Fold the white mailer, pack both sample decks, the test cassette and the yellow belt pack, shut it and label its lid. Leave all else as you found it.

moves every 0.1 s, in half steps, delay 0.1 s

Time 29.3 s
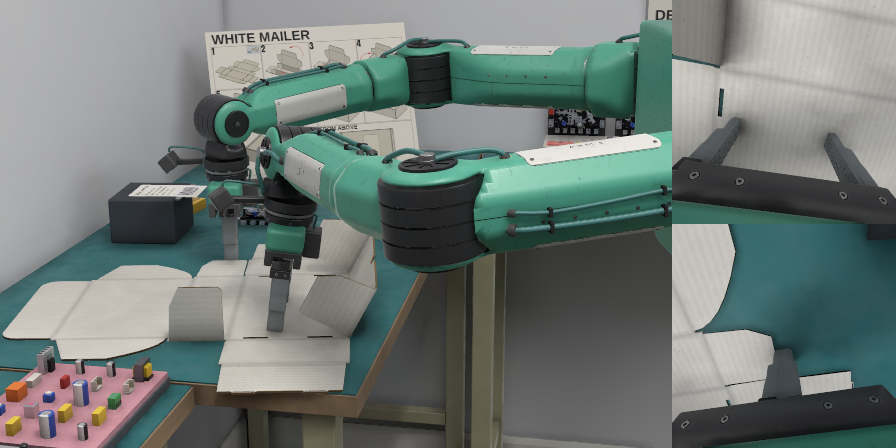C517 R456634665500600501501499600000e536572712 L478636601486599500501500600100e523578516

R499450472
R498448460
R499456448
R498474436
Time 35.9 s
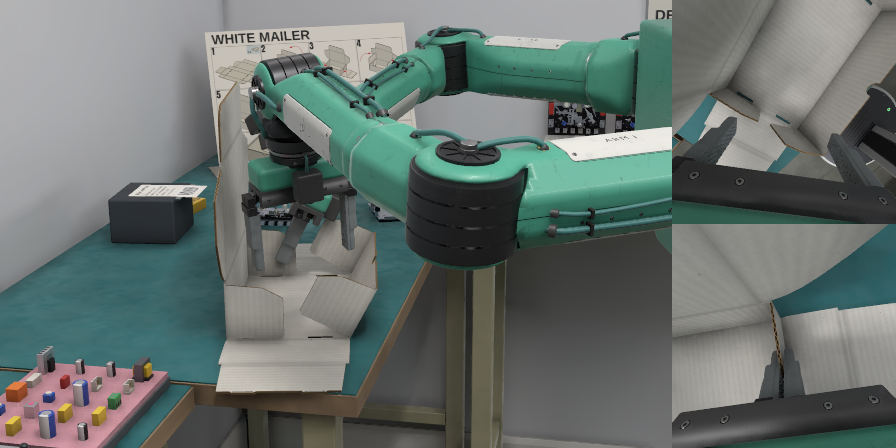C517 R477629645456590500502500600002e545569725 L488610583507599515597490522108e529572495

L502500482510552499500e505506488
hold
L500500500
L500500500500500500500
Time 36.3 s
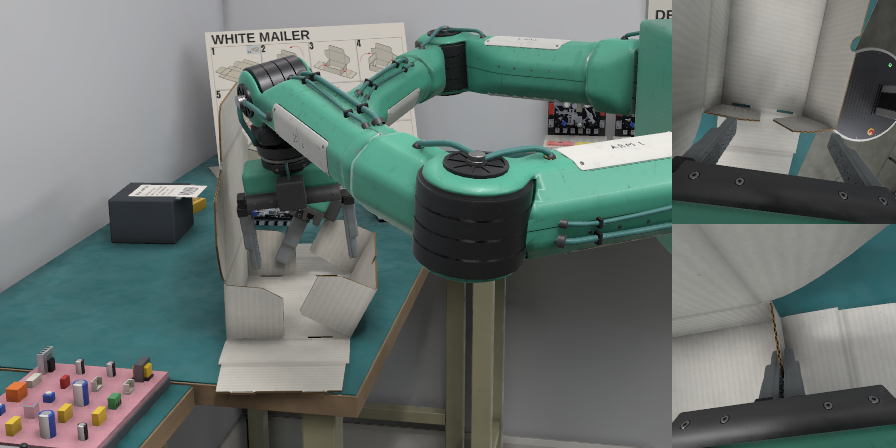C517 R477629645456590500501500600002e545569725 L488610581511598517599489499108e530572493

hold
hold
L498526498500500498500
L496548498501502494492
L492548499500502496500
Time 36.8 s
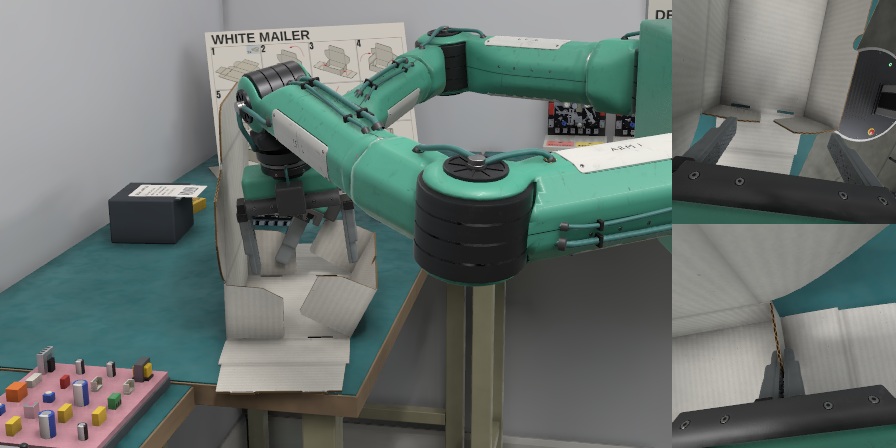C517 R477629645456590500502500600002e545569725 L488617580514597518599486498100e530575493

L488532501500500502480
L482522500499500508500
R498514500500500496518 L478526500499500510479
R498506500 L480530500498500516500
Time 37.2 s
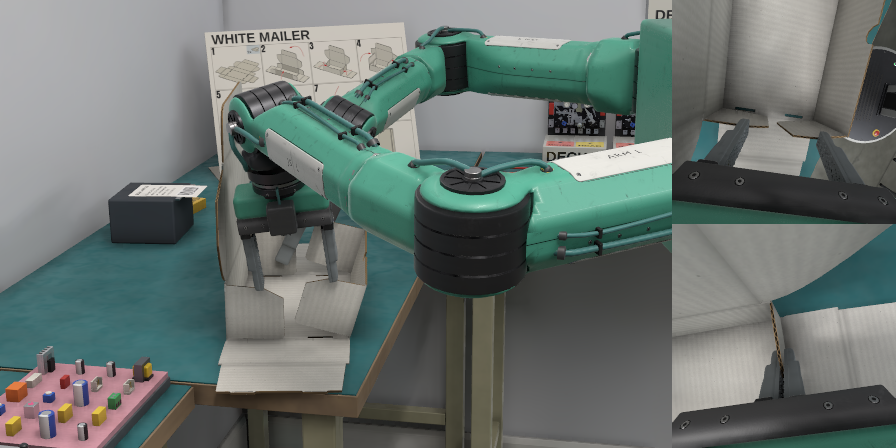C517 R477630645457590500502500600017e545570725 L484619581509598518600491498061e530577494

R502480500 L492526499498500520500
R522440500 L496524498499500514500
R538414506500500498491
R534420540501500490500e531460531
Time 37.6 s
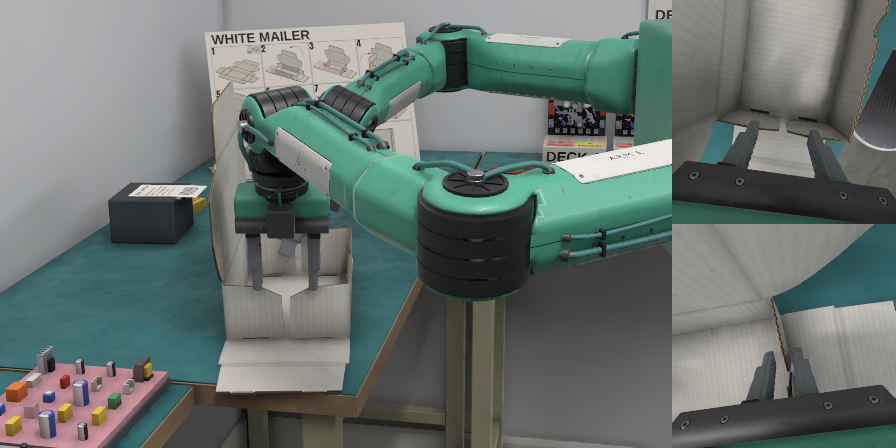C517 R481620645458591500501500600013e547566727 L482619581499598518600501498058e530576492

R525448577500500478487e542470540
R512482602501502470500e546492545
R503506611499502468500e542502538
R501532611501500468500
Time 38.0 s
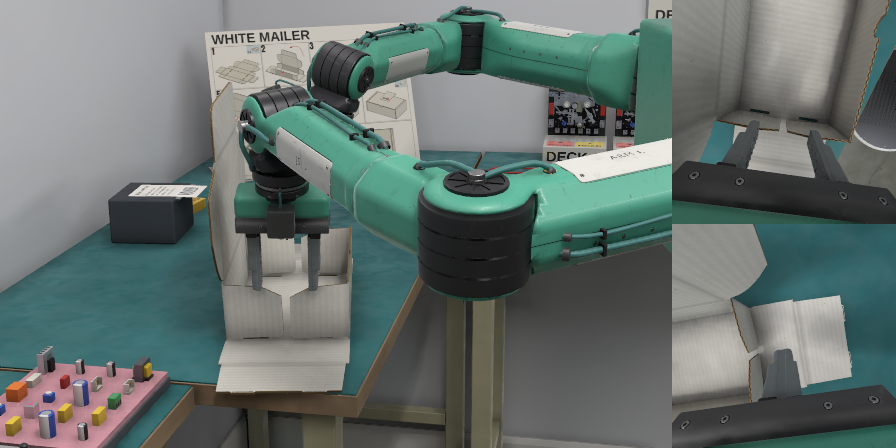C517 R484615664475597500502500600000e556563735 L482619581499598518600501498058e530576492

R502548607501500468500
R502558601501502468500
R501560591501502470500
R501538556500500480500
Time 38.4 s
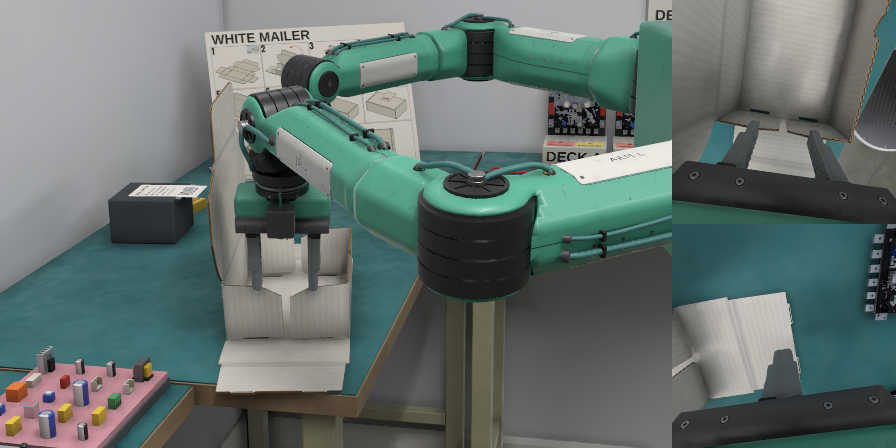C517 R484626685497600500502500600000e561567739 L482619581499598518600501498058e530577492

R502514520
R500500500502500500500
hold
R500502498
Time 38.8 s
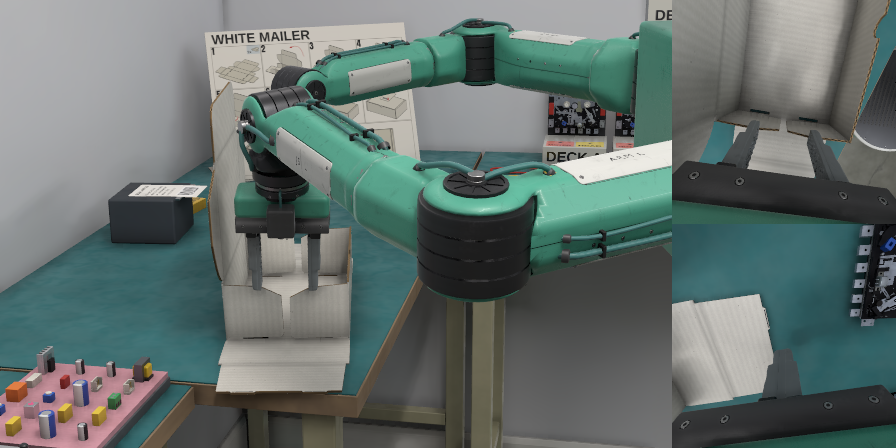C517 R484628688500600500502500600000e561568740 L482619581499598518600501498058e530577492

R500514498
R500528498
R498536498e496508496
R498534496e492504495
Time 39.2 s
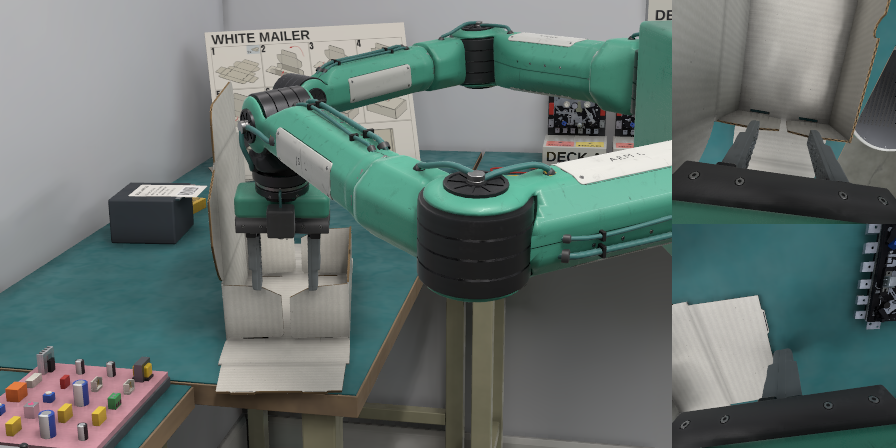C517 R484633688500600500502500600000e561570739 L482619581499598518600501498058e530577492

R499520488
R500506480
R500500482
R499496488
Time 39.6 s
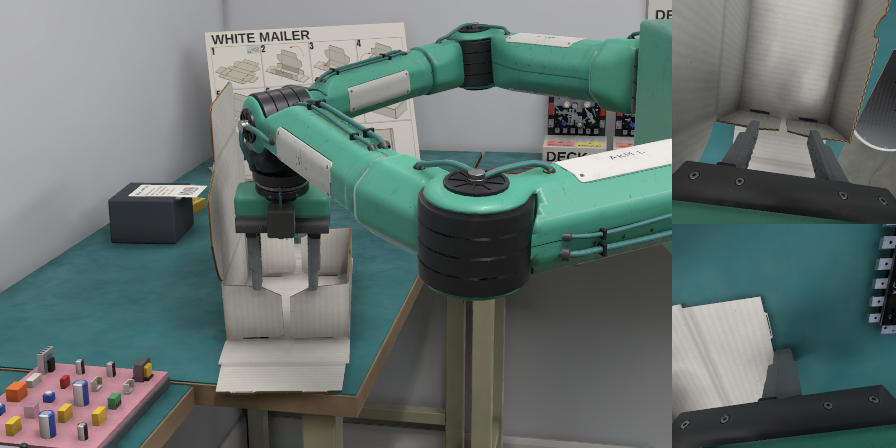C517 R484635686500600501502499600000e559570738 L482619581499598518600501498058e530577492

R501488492
R499478490494500499500
R500466482474500501500
R501456474452500501500
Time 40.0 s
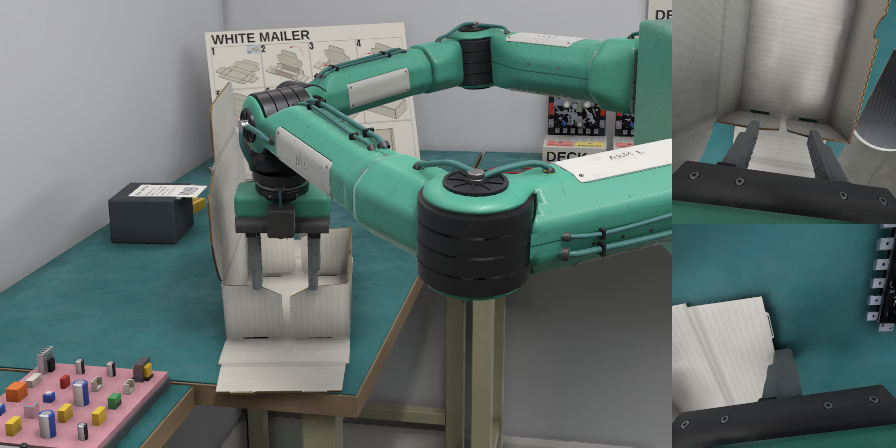C517 R484630685500599490502510599000e561569740 L482619581499598518600501498058e530577492

R499458468440500500500
R500466460436500500500
R501476450436500502500
R500488442440500502500e517528510
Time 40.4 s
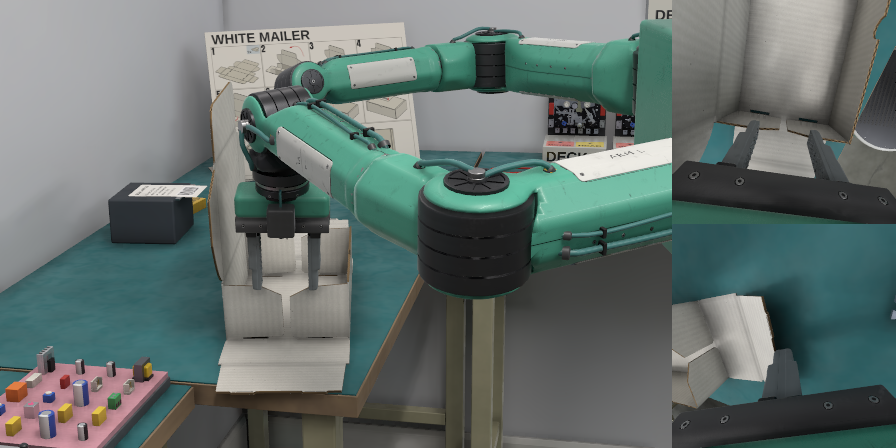C517 R484623680499588453502547588000e569574745 L482619581499598518600501498058e530577492

R501514444456500500500e504532500
R500526460474500499500e496526496
R501540472
R501540470498500500500
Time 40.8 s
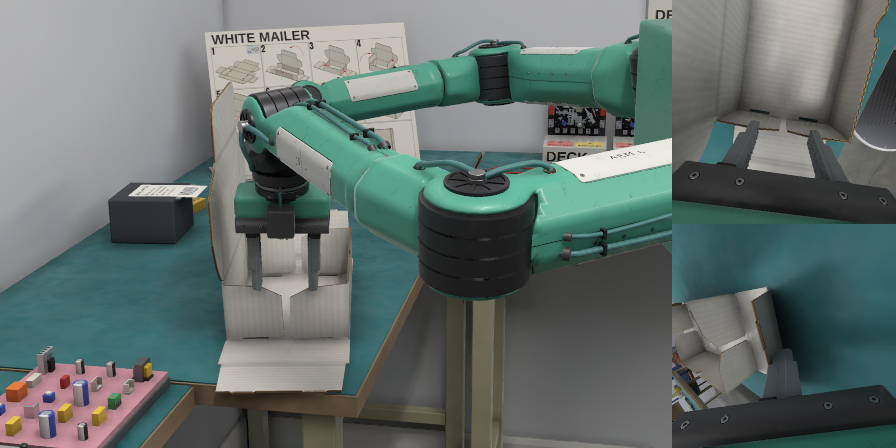C517 R484629672499576435502565576000e569578745 L482619581499598518600501498058e530577492

R501516468500500500500
R500468476496500502500
R500446476494500501500
R501448470494500499514
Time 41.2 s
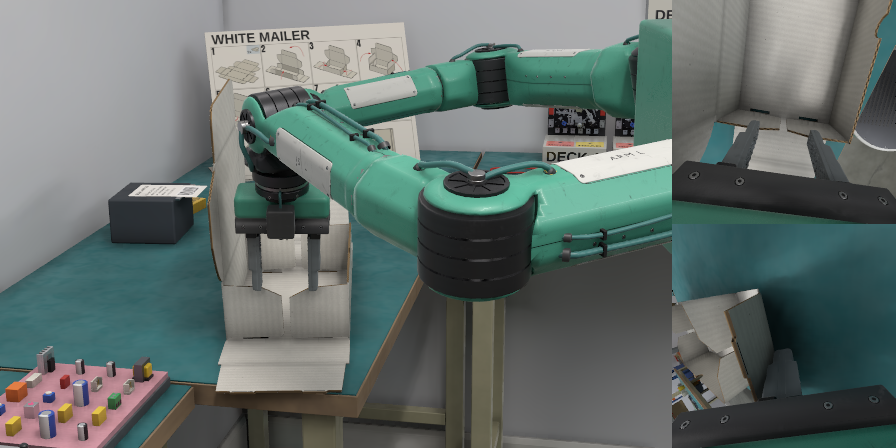C517 R484625667498575434501566575000e568579744 L482619580499598518600501498058e531577492

R500452462494500499507
R499458454492500499520
R499468448
R499482444496500500527e475496484
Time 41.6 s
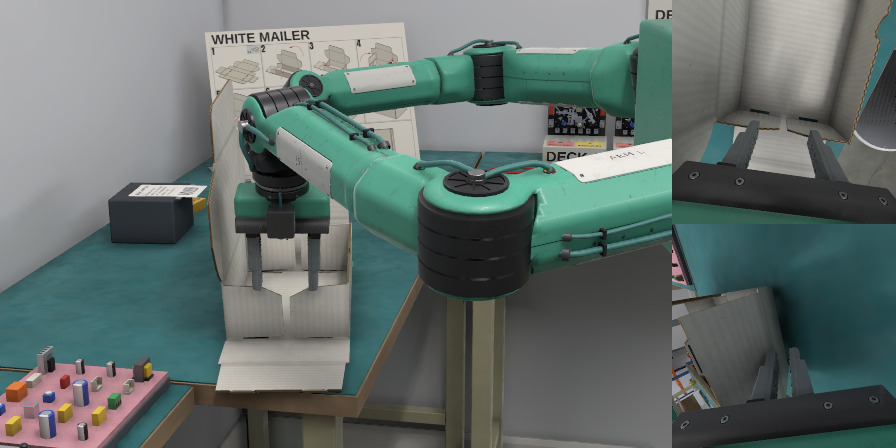C517 R483617659499572431502569572025e565578742 L482619581499598518600501498058e530576492

R500492440500500500500e472490481
R500498440506500501511
R499498444518500500500
R499500450528500501513
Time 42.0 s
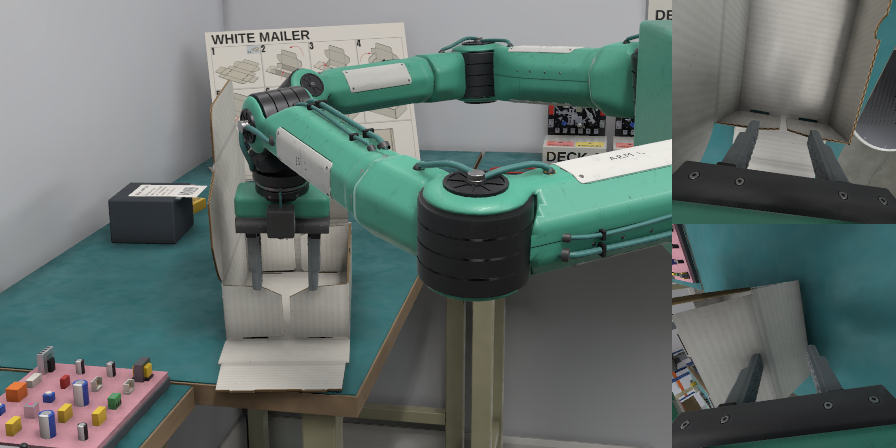C517 R483616648498576435502565576051e559575738 L482619581499598518600501498058e530577492

R498506456538498500500
R500512464544498500500
R499516470544500500500
R500520476540500500500
